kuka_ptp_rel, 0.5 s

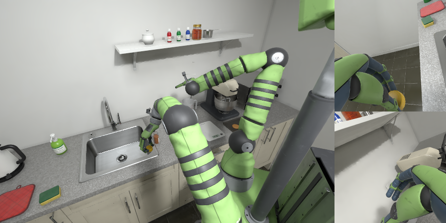R joints -21 -15 -20 136 76 -80 5, 464 -530 441, 76 -47 -45, -49 -87 9, 67, tips 15 0 145, 23 82 144, 6 82 144. L joints -50 55 -2 79 -40 88 138, 529 -134 215, 0 0 -100, -28 -96 0, 33, tips 15 -19 148, 23 -67 144, 6 -67 144. Torso joints 581. Camera 169 400 851, 34 -77 -54, -93 -38 -5

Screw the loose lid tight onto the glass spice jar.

R: PTP_REL {A1 -1.05, A2 22.84, A3 2.22, A4 3.32, A5 2.58, A6 -1.33, A7 28.23}
R: GRIP(66.6)
L: PTP_REL {A1 5.27, A2 4.54, A3 -5.99, A4 -11.00, A5 15.30, A6 10.42, A7 17.49}
L: GRIP(18.6)
